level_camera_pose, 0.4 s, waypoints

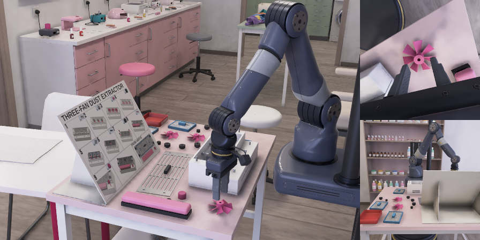R 129 661 1152, 0 100 1, -53 1 -85, 40. Base. Camera 718, 1 35 94, 100 -2 0
R532665538500600501447501415040 B500500500

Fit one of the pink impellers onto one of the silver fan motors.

R533674539500600500447500415040
